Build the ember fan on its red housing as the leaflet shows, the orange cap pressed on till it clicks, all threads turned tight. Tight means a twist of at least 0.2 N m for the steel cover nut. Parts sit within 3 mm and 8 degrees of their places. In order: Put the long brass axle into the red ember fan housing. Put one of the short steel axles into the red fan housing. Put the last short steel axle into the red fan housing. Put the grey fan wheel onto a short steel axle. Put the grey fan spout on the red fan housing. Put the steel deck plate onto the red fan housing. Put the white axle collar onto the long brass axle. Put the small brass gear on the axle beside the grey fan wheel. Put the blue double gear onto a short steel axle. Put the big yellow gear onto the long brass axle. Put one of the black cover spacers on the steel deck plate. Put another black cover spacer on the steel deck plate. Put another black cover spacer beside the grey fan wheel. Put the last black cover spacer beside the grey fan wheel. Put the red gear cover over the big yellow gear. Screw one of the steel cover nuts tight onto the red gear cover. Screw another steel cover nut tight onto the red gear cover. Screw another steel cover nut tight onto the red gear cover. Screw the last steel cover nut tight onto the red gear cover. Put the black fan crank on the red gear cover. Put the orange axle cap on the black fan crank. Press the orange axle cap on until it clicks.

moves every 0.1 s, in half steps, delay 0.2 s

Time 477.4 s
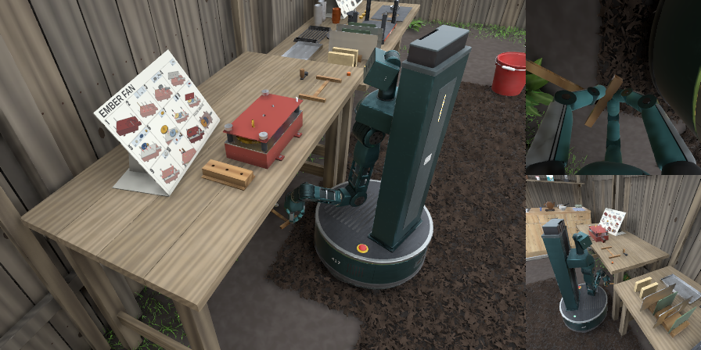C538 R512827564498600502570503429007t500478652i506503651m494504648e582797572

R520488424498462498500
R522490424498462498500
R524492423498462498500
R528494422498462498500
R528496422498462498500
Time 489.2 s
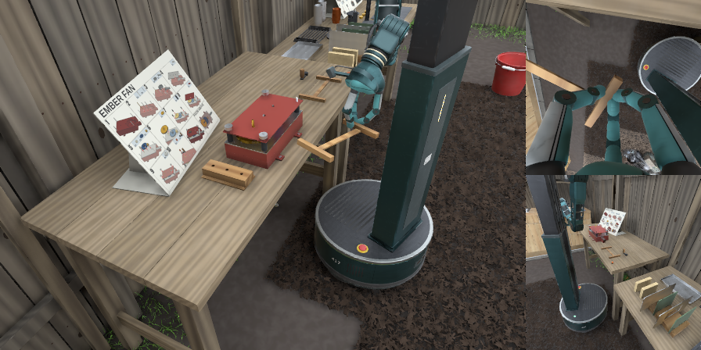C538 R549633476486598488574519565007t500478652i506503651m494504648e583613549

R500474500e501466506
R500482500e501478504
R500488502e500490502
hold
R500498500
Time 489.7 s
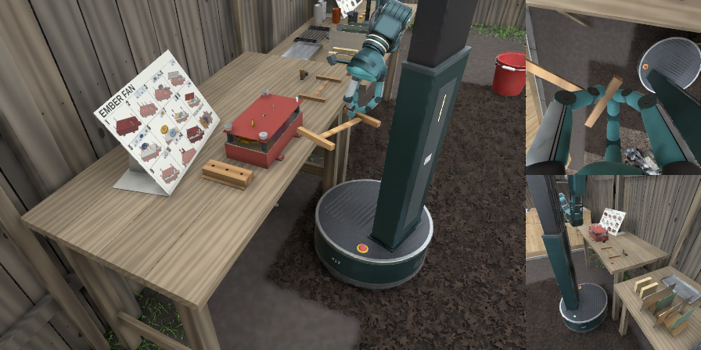C538 R549626476485598488574519565007t500478652i506503651m494504648e583606550

hold
hold
R497498505500502500500
R494500511502508498500
R487502523503514495500
R480502533503520493500
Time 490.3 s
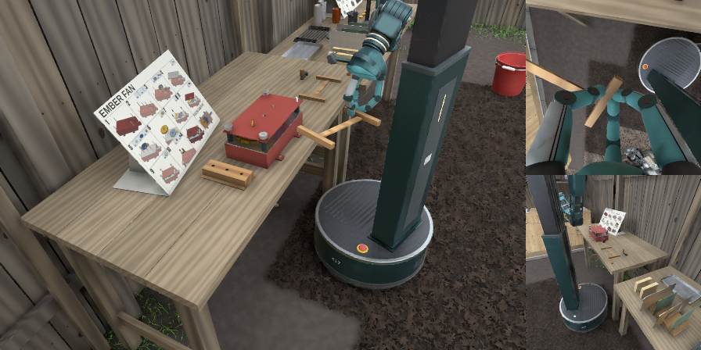C538 R549626476486598488575519564007t500478652i506503651m494504648e583606550

R475504544502528491500
R471506553504532491500
R468508558504536491500
R468508560504538491500
R468506560503538493500
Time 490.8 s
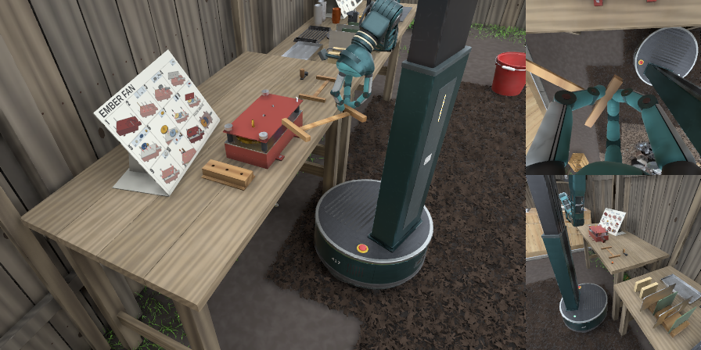C538 R543628487491599494589511545007t500478652i506503651m494504648e581607553

R466506561503536495500
R468508560503536495500
R468506560501538496500
R466506561502538498500
R466506561502538498500
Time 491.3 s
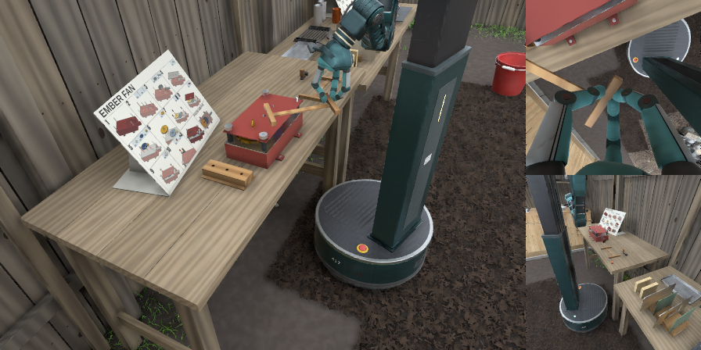C538 R535630504496600498599504512007t500478652i506503651m494504648e579608558

R468506560502538498500
R468506558500538498500
R468504558500538498500
R469504558502536500500
R469506558502536500500
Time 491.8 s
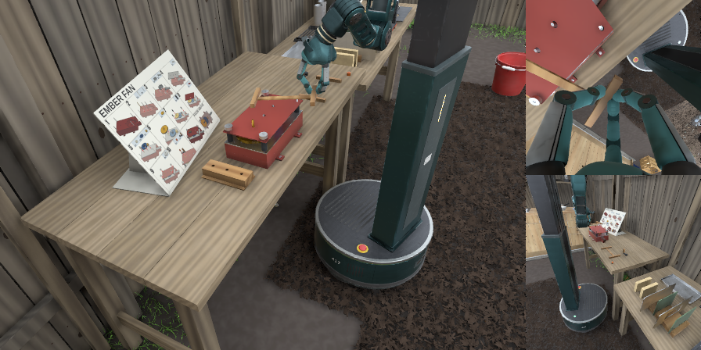C538 R526631520498600499597501477007t500478652i506503651m494504648e578608562

R469506558500538500500
R469506558500538500500
R470506560502538500500
R470506562502538500500
R470508562502538500500
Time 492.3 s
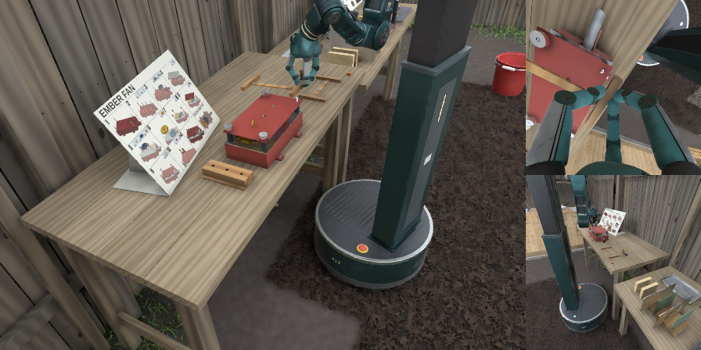C538 R518633535499600499584500445007t500478652i506503651m494504648e575608564

R473508563502538500500
R473510563502538500500
R473512565502538500500
R473512565502536500500
R473514565502536500500
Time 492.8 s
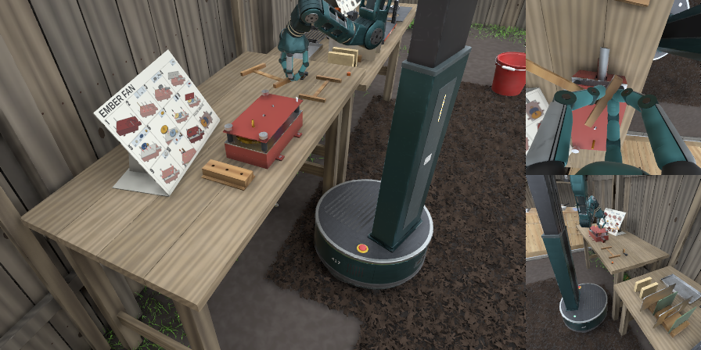C538 R510636552500600500559500420007t500478652i506503651m494504648e572608566

R471516564504538499500
R471516564504538499500
R470518562502538500500
R468520562502538502500
R468520560502538502500
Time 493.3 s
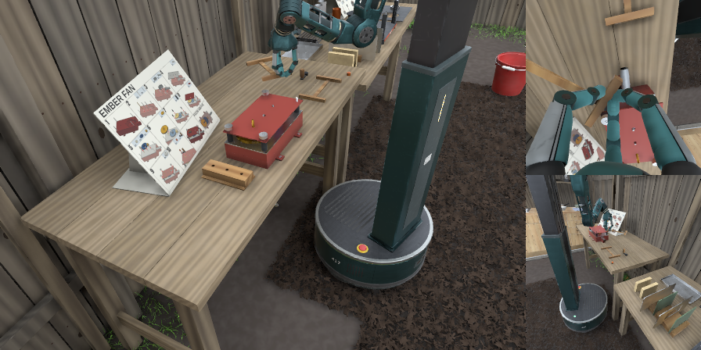C538 R503640569502600501529501404007t500478652i506503651m494504648e565606569

R468522560502538502500
R468524560502538500500
R468524560502538500500
R468524560504536501500
R470526562504536501500
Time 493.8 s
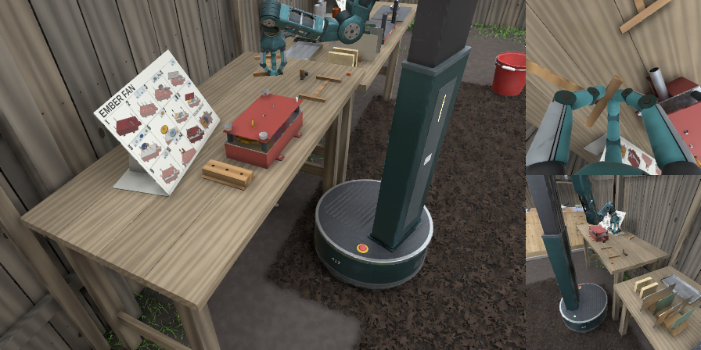C538 R494646585502600501493502400007t500478652i506503651m494504648e555603573

R475528563504538501500
R479538564504538501500
R482548559504534501500
R490558539502522502500
R498562517502510502500
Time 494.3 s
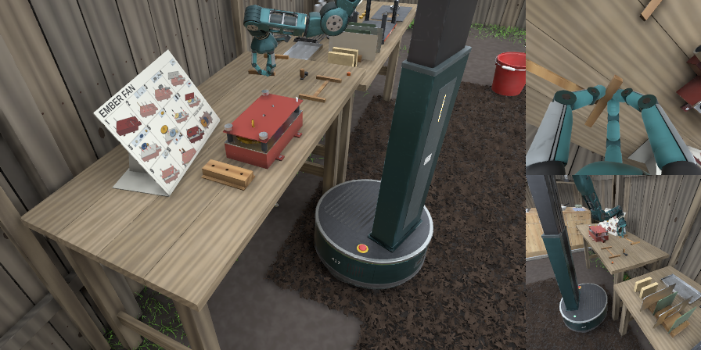C538 R487655602503600504460504408007t500478652i506503651m494504648e543597579

R502550502
R502530500
R500514498500500500500
hold
R500500500
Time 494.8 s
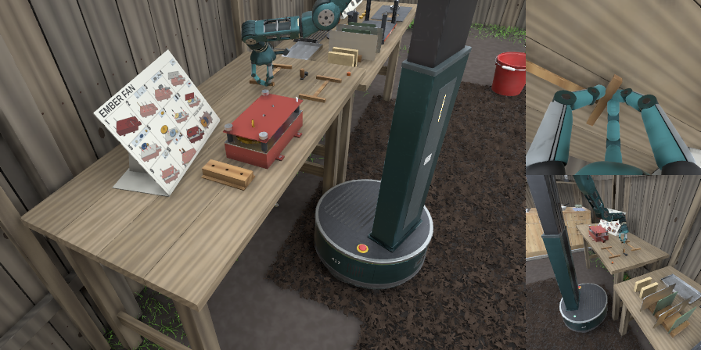C538 R487667606503600505453505412007t500478653i505503651m494504648e540595581

hold
hold
R500504500
R500512500500502500500
R498520500
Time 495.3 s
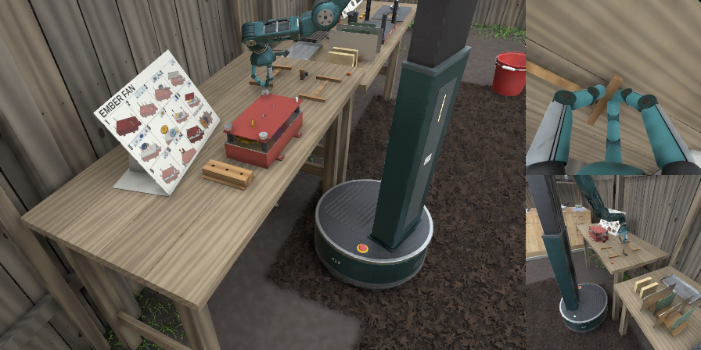C538 R486668606503600504453505412007t500478652i505503651m494504648e540595581

R498522500500502500500
R498518500500502500500
R500514500500502500500t500513495i488493492m506496496
R500508500t500504499i496497498m502499499
Rt500499500i501500500m499500500
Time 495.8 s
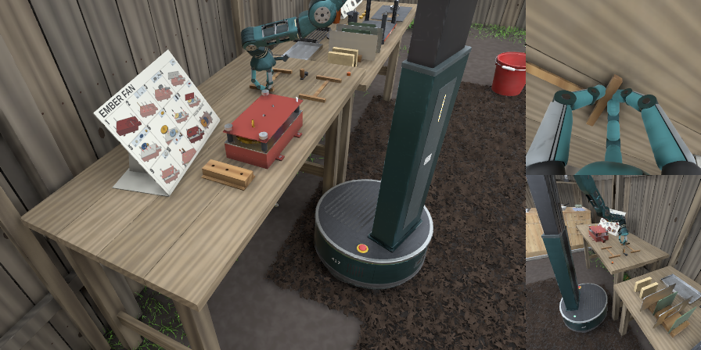C538 R486673606503600504452505413007t500478653i505503651m494504648e537593581

Rt500499500i501501500m499501500
Rt500499499i501501499m498501500
Rt500498499i502501499m498501500
Rt500495499i507504500m493504501
Rt500491500i517510501m488507503
Rt500494500m487507503
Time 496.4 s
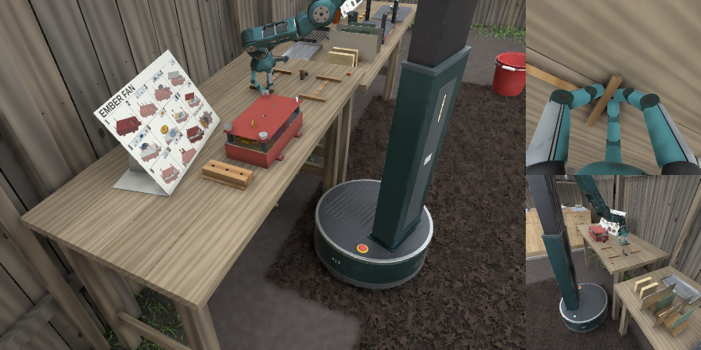C538 R486673606503600504452505413016t500473652i509505651m490506648e537592581

Rt500499500m490506503
Rt500503500
Rt500504500
hold
Rm499501500
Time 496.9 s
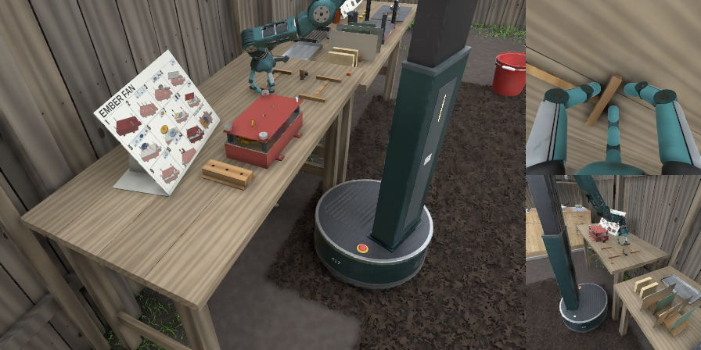C538 R486673606503600504452505413040t500470652i524514652m477513652e537592581

hold
R500498500t500499500m499501500
R500488500
R500476500
R500456498
R499438494500498500500
R490426472500486498500
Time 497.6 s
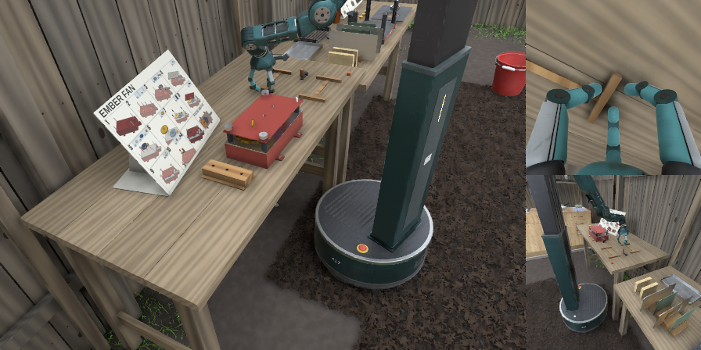C538 R486669606503600504452505413041t500471652i525514652m475514652e539594581

R482424447497472497500
R480434429495464495500
R483446422495462495500
R486456417497462495500
R490460416497462497500
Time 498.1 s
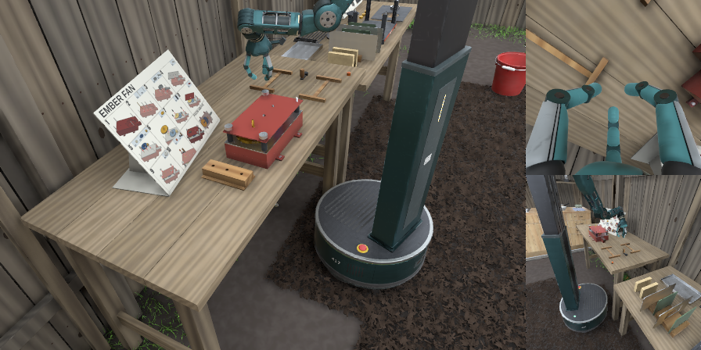C538 R483651594505600503471504405041t500471652i525514652m475514652e541595574

R494464413495462497500
R499466408495462497500
R501470402495462497500
R504474397496462499500
R510478394496462501500
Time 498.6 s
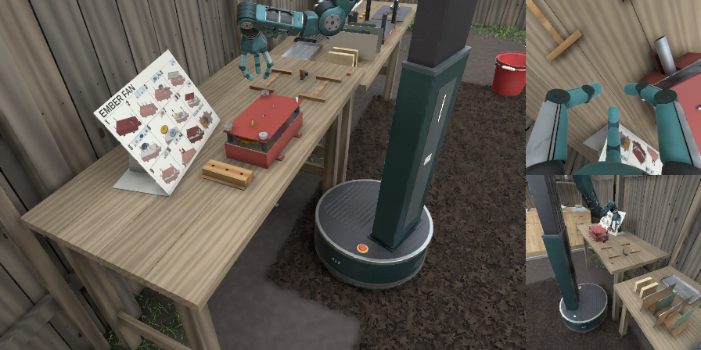C538 R481641570507600502506501400041t500471652i525514652m475514652e542595564

R516482392496464501500
R522486391496464501500
R526490392494464501500
R530494393493464504500
R535496394495466503500
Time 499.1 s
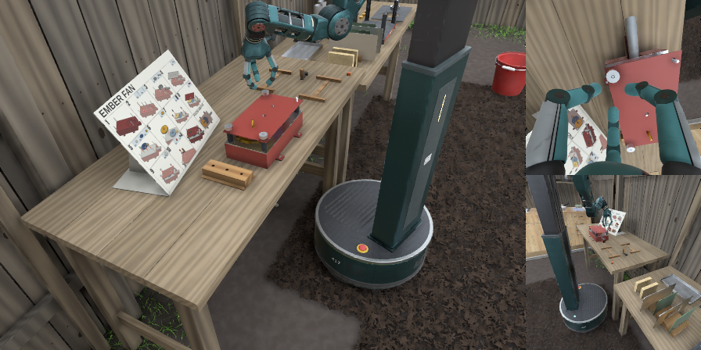C538 R485636542506600501539499408041t500471652i525514652m475514652e546595552

R539496397495466503500
R544496399493466504500
R548498400493464504500
R550498401493464504500
R555496402492464502500
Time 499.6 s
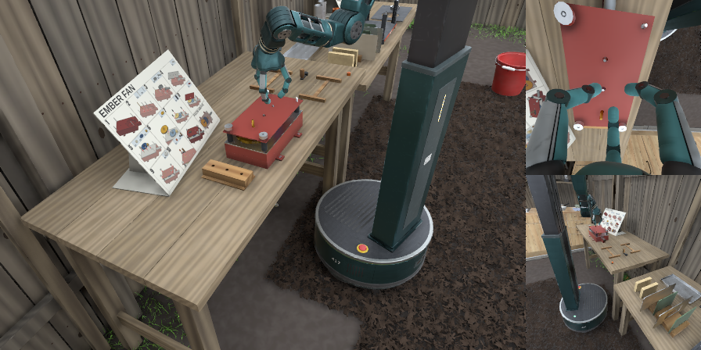C538 R495635514503600498566496425041t500471652i525514652m475514652e553595543

R557496404492464502500
R557494404493464504500
R557492406493464504500
R558490408490464502500
R560488407490464502500
